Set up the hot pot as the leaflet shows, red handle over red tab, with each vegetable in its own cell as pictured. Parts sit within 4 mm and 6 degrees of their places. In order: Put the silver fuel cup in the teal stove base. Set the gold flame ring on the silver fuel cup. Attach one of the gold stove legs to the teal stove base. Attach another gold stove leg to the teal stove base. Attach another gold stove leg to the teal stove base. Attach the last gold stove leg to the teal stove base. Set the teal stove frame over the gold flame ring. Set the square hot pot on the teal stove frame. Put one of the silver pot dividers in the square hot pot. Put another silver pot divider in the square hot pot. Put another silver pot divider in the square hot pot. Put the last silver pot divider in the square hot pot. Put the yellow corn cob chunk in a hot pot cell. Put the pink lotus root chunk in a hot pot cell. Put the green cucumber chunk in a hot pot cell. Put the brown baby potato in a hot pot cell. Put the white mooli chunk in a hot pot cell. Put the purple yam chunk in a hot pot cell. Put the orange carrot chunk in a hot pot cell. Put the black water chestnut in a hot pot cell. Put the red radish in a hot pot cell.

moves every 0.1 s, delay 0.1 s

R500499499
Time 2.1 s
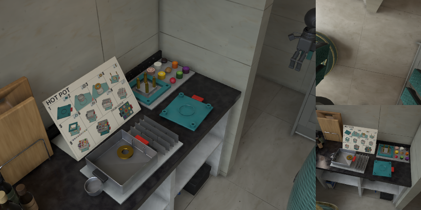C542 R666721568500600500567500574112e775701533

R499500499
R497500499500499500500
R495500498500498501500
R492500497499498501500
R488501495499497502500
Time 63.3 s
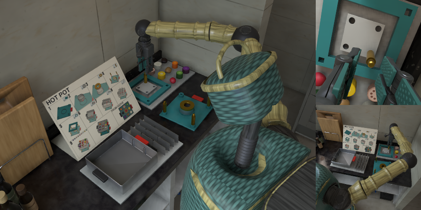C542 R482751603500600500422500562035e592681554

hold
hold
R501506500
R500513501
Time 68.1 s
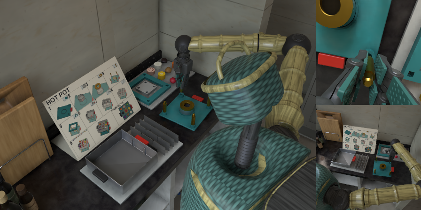C542 R529758577500600502422499562014e645686546

R499508500
R499507499
R499507500
R500507500
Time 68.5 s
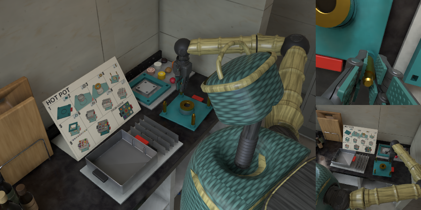C542 R529762577501600502422500562014e644686546

R500506500
R500503499
hold
hold
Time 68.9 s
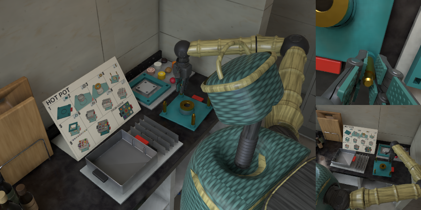C542 R529765578501600502422500562014e644687546

hold
R500500500500500500518
hold
hold
hold
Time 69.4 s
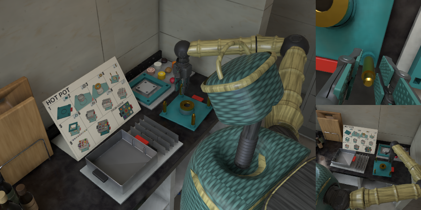C542 R529765578501600502422500562032e644687546

hold
hold
R500490499e503500499
R499479499e502498499
R493471502
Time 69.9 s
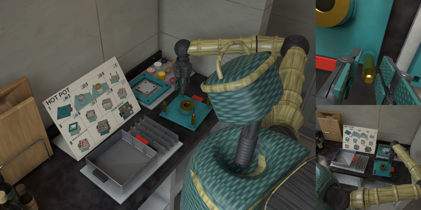C542 R529762578501600502422500562032e644687546

R484469506500500500503
R470483512
R458499517e455492513
R453509520e449497514
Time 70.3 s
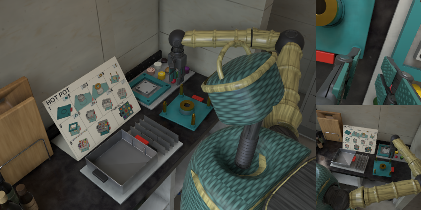C542 R520752582501600501422499562035e637682548

R453511520500500500504e450500512
R454511520e450502510
R454512520e450504508
R453513520e450505506
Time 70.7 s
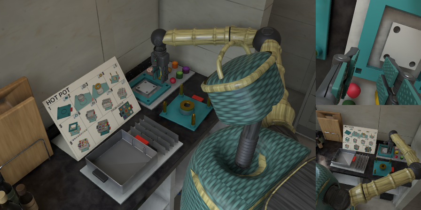C542 R500757591501600500422501562039e615682553

R453512520501500501503e449506504
R454511519e450508502
R457510518501500501500e453509500
R464509516e460510499
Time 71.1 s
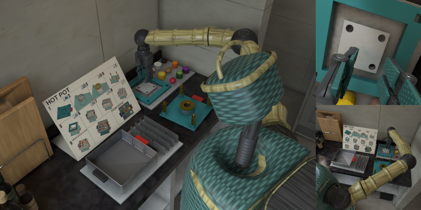C542 R479763600501600500422501562042e592684555

R473508513
R480506508
R486503505
R494501502
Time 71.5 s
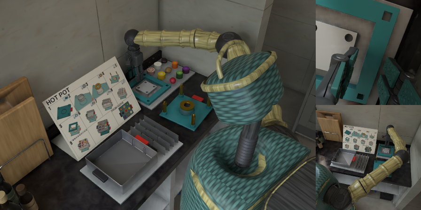C542 R468766605501600500422500562042e576688554

hold
R500500500
R501500500
hold
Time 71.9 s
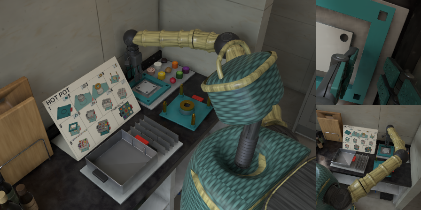C542 R467766605500600501422500562042e574688554

hold
hold
R500500500
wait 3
R500506500
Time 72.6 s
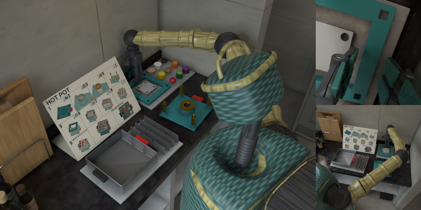C542 R468766605500600501422500562042e575688554

R500514500
R499518500
R499518500
R500514500
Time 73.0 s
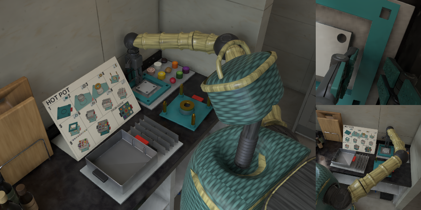C542 R467771606500600501422500562042e574690554

R500509499e502508501
R500505499e502507501
Re501502500
hold
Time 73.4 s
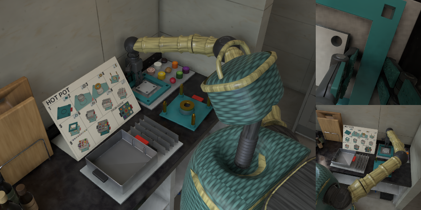C542 R467776605500600501422500562042e574693555

R500500500500500500460
R500500500500500500460
R500501500500500500461
hold
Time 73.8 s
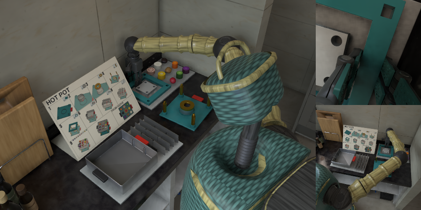C542 R467776606500600501422500562030e574693555

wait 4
R500499500
R500496500
R500494500
R500492499
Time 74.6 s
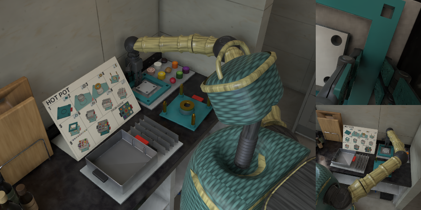C542 R467776606500600501422500562030e574693555

R500491499
R500492499
R500490499
R500487499
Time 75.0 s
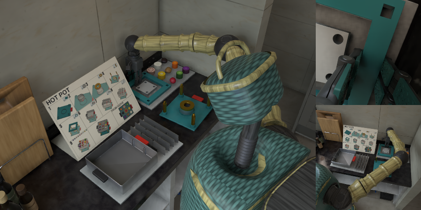C542 R467773606499600502422498562030e575692555

R500484499
R500486499498500498500
R500491499
hold
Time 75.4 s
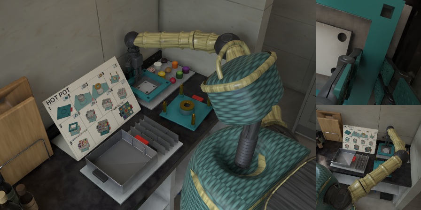C542 R467769606499600501422499562030e575689554

R500497499499500498500
hold
R500496498
R501491498
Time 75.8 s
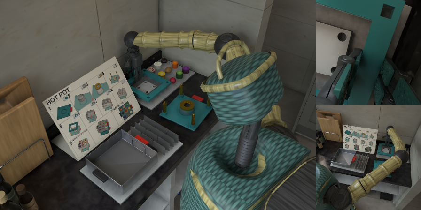C542 R467768606500600501422499562030e575689554

R502483498
R504474495498499498500e506493499
R508469491e512490499
R516468485
